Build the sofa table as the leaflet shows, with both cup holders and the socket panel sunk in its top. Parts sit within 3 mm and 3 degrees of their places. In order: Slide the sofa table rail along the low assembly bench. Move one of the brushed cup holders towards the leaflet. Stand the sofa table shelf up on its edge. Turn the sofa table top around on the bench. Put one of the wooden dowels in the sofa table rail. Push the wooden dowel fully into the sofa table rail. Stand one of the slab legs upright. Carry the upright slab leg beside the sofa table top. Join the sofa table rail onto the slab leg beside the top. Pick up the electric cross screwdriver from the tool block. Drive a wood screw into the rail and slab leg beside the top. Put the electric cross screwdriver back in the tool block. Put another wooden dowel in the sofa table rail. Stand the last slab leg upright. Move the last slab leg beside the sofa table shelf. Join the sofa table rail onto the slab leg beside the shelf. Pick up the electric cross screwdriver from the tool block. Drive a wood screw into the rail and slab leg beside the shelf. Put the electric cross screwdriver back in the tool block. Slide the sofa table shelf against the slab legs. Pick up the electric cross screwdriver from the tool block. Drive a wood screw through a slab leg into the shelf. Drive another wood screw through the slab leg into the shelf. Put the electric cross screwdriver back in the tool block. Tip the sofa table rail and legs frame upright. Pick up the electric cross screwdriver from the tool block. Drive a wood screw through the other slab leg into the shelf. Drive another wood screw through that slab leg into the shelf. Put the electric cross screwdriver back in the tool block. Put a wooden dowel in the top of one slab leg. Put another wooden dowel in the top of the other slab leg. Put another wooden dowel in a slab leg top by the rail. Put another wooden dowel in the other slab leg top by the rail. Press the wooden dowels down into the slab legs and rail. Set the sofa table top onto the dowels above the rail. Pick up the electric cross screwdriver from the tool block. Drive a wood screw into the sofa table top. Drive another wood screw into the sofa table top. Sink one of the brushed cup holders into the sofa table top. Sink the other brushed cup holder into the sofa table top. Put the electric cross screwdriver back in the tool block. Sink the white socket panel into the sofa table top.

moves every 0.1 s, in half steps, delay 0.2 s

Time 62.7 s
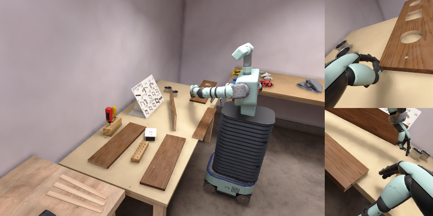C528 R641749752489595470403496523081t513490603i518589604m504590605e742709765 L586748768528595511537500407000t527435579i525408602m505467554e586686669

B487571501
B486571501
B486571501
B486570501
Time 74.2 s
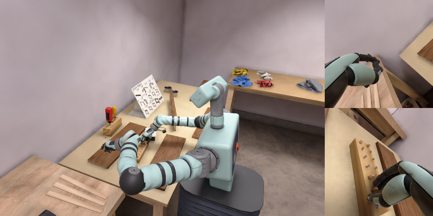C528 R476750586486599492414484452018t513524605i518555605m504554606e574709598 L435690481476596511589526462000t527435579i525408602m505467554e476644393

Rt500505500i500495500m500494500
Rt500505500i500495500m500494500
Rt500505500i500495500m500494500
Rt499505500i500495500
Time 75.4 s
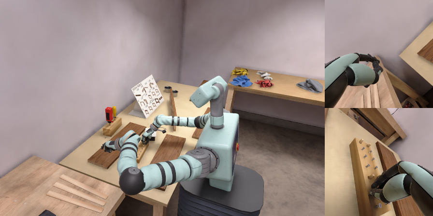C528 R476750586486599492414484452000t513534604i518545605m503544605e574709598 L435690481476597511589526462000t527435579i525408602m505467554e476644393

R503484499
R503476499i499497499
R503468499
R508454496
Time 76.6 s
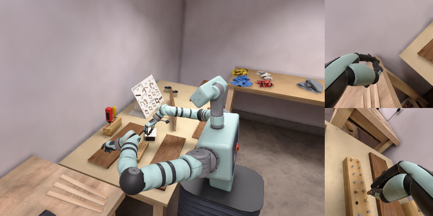C528 R481728584486599493414484452000t514535603i518545605m503544605e578699606 L435690481476597511589526462000t527435579i525408602m505467554e476644393

hold
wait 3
R500496500
hold
hold
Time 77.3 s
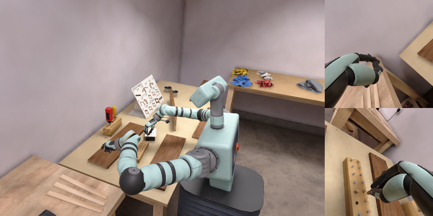C528 R481728584486599492414484452000t514535603i518545605m503544605e578698606 L435690481476597511589526462000t527435579i525408602m505467554e476644393

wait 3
Lt493506510i493511504
Lt488520519i493524504
Lt488533521i496525503
Lt493533515i500526500
Lt496539509i500525495
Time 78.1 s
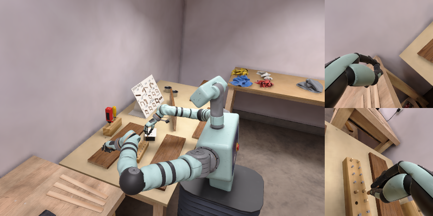C528 R480728584486599492414484452000t514535603i518545605m503544605e578698606 L435690481476597511589526462000t522441589i519419605m505467554e476644393

Lt498546503i499524493
Lt499538499i498523490
Lt499526496i498521487
Li498514488
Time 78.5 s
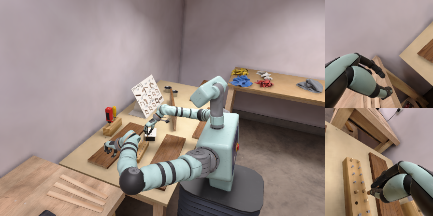C528 R480728584486599492414484452000t514535603i518545605m503544605e578698606 L435690481476597511589526462016t514488606i518452602m505467554e476644393

Li499508490
Li499504492
Li500502492
Lt500501500i500501493
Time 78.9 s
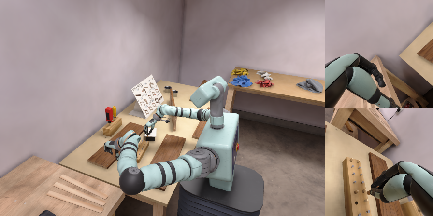C528 R480728584486599492414484452000t514535603i518545605m503544605e578698606 L435690481476597511589526462031t513513602i516473587m505467554e476644393

Li500501493 B496495500
Li500500493 B489485500
Li500500493 B481475500
Li500499493 B474467501
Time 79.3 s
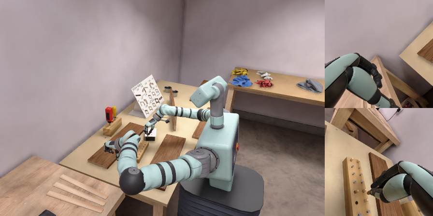C528 R481728584486599493414485452000t514535603i518545605m503544605e579698606 L435690481476597511589526462030t513514602i516475578m505467554e477644393

Li500498493 B469461501
Li500498493 B465456500
Li501497494 B463452500
Li501497494 B463452501
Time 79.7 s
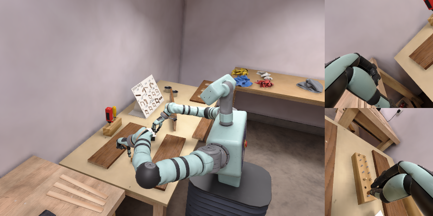C528 R497728593486599492414484452000t514535603i518545605m503544605e594698615 L452689490476596511589526462031t513514602i516474568m505467554e493644402

Li501496494 B465454501
Li500496495 B468458500
Li500496495 B472464500
Li500496496 B478472500
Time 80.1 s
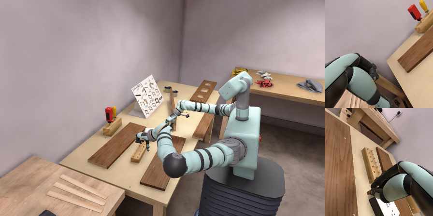C528 R520728606486599492414484452000t514535603i518545605m503544605e617698628 L475689502476596510589526462033t513514602i517470560m505467554e516644415

B485481500
B493492500
B499496500
B501492500
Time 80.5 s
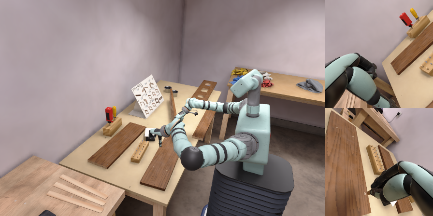C528 R535728614486599492414484452000t514535603i518545605m503544605e630699636 L490689511476596510589526462036t513514602i517465554m505467554e530644422

B501484500
B500476500
B500469500
B500463500
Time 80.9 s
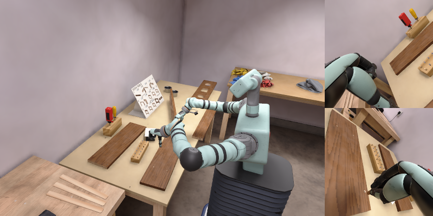C528 R535728616487599493414485452000t514535603i518545605m503544605e633698640 L489691513477597511589526462036t513514602i517465554m505467554e532644426

B500457501
B501452501
R502498501 B501447500
B500442499
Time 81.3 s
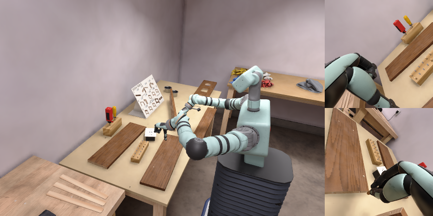C528 R542728632486599493414484452000t514535603i518545605m503544605e639698655 L497690529476596511589526462036t513514602i517465554m505467554e539644441

B500438500
B500434500
B500432500
B500431500
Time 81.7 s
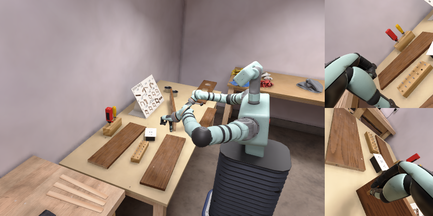C528 R552728656486599493414484452000t514535603i518545605m503544605e649698678 L507690552476597511589526462036t513514602i517465554m505467554e548644465

B500431500
B501431500
B501431500
B500433500
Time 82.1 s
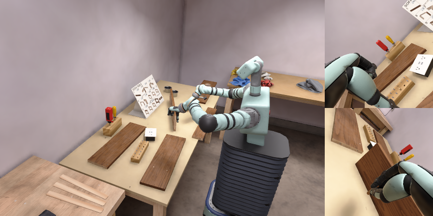C528 R564728685486599492414484452000t514535603i518545605m503544605e661698707 L519690581476597510589526462036t513514602i517465554m505467554e560644493

B500436500
B500439500
B500442500
B500447500
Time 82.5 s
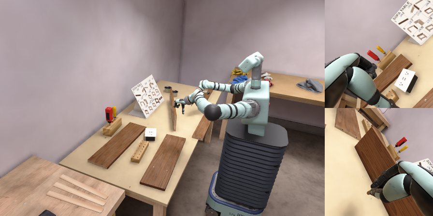C528 R576728713486599492414484452000t514535603i518545605m503544605e672698734 L530690609476597510589526462036t513514602i517465554m505467554e572644521

B500453500
B500459500
B500465500
B501471500
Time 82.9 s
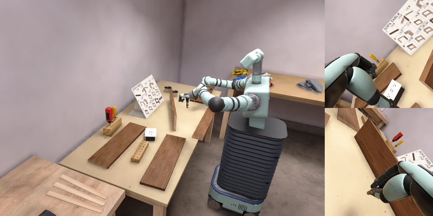C528 R585728735486599492414484452000t514535603i518545605m503544605e682698757 L540690632476597510589526462036t513514602i517465554m505467554e581644543

B501478500
B500486500
B500493500
hold
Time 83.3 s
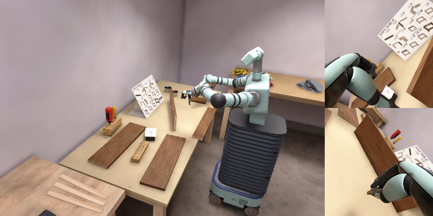C528 R590728747486599492414484452000t514535603i518545605m503544605e687698769 L545690644476597510589526462036t513514602i517465554m505467554e586644555

hold
hold
hold
hold
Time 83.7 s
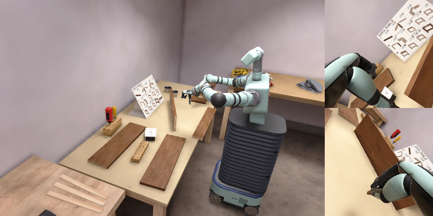C528 R591728748486599492414484452000t514535603i518545605m503544605e687698771 L545690645476597510589526462036t513514602i517465554m505467554e587644557

R504498499499504497500 L505500497500502500500
R507500498497506495500 L506506494500504500500
R511500499494510492500 L510512489500508500500
R516502501491516489500 L513516485501512498500
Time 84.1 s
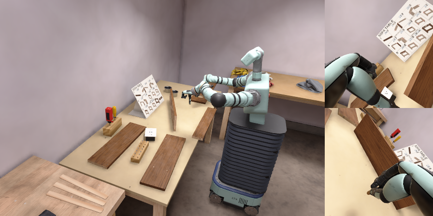C528 R591728749487599492413485453000t514535603i518545605m503544605e688698771 L546690645476597510588526461036t513514602i517465554m505467554e587644557

R520506502488522484500 L518522485501516498500
R522508503485526481500 L521526481501518498500
R524508504485526481500 L521528480503518499500
R527508502486526479500 L521530480503520499500
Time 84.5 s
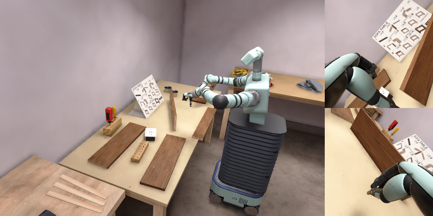C528 R594730749495599487407490464000t514535603i518545605m503544605e689697772 L548694642478597513585526454036t513514602i517465554m505467554e590646552

R527510502486528479500 L519530479501520498500
R524508504486528479500 L519530479501518496500
R524508504484526478500 L521530480501518496500
R526510504484526478500 L521528480501520498500
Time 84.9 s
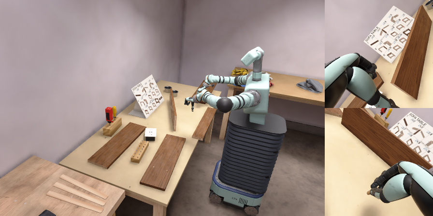C528 R600732749506597475401503485000t514535603i518545605m503544605e692694773 L552702638481597517577525442036t513514602i517465554m505467554e595647546

R526510504486528479500 L521530481501520498500
R526508504485528481500 L521530481501520498500
R527508502485526481500 L519530479501520498500
R527510502486526479500 L519530479501518498500
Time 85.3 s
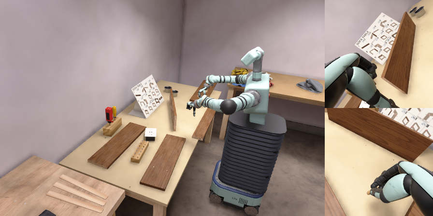C528 R605735750516591462402519505000t514535603i518545605m503544605e695691775 L557709634485597520568524431036t513514602i517465554m505467554e599647542

R526510504486528479500 L519530479501518498500
R526510504486528479500 L519530481501520498500
R526510504486526479500 L521530481501520496500
R527508502485526481500 L523530482501518496500
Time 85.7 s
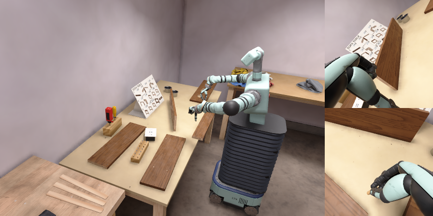C528 R611737750520583447409536523000t514535603i518545605m503544605e698688776 L561716629490597522558524422036t513514602i517465554m505467554e602648539

R528510503485526481500 L521530480501518498500
R528510503486526479500 L523530482501520498500
R528510505486528479500 L522532484501520498500
R526510504486528479500 L519530481501518498500
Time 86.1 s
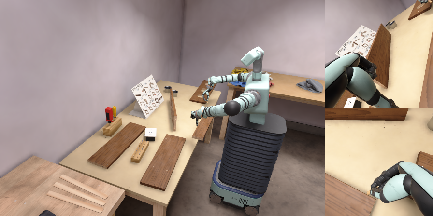C528 R617740750520573434423553535000t514535603i518545605m503544605e700686777 L566723625495597524546524414036t513514602i517465554m505467554e603647538

R527510502486526479500e511500499 L519530479499520497500
R528510503485526481500 L523532480499520497500e477492524
R528510503485528481500 L524532478499520497500e486510512
R529510501486528479500 L522532478499520497500e487514508
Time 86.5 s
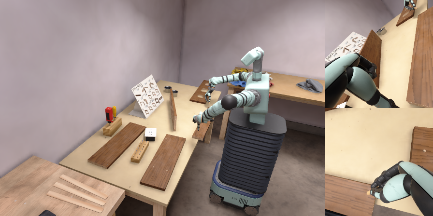C528 R622742751516562423441569543000t514535603i518545605m503544605e703684777 L569730621499597525533524409036t513514602i517465554m505467554e598640544

R529510501484526478500 L521532480501518498500
R528510503485526481500 L521530481501518496500
R528512503486526479500 L521530481501520498500e487520508
R528510503486526479500 L521530481501520498500e491524503
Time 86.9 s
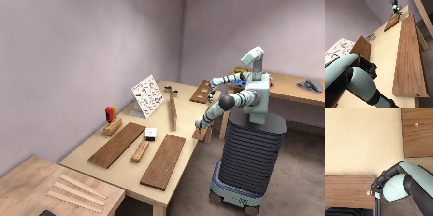C528 R628745751507550414463582544000t514535603i518545605m503544605e706682777 L574738617505597525519524405036t513514602i517465554m505467554e596643546

R528508503485528481500 L519530479501518498500e487524506
R529508501485528481500 L519530479501518498500e491524508
R529510501486526479500 L521530481501520498500e492526504
R529512501484526478500 L521530481499520497500e492528504
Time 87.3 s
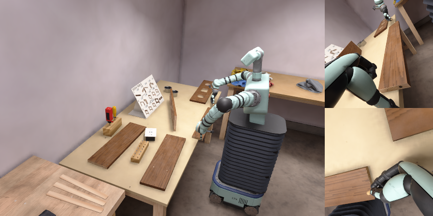C528 R634747752495540408486591540000t514535603i518545605m503544605e710681778 L579745613510596525505525403036t513514602i517465554m505467554e594647547

R529510501484526478500 L519530481501518498500e492528506
R529510501486526479500 L521530481501518498500e492530506
R529510501487526481500 L518530483500518500500
R525512502487526481500 L515534486500518500500
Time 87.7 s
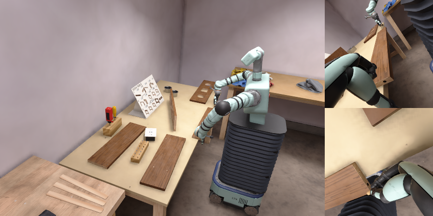C528 R640750752481530407509595529000t514535603i518545605m503544605e713679777 L583753608515596524491525404036t513514602i517465554m505467554e592653548

R513516504488522484500 L504540493501516498500
R503522505491516489500 L493546502501512498500
R494522506494510492500 L486546510500508500500
R489520507497506495500 L481542513
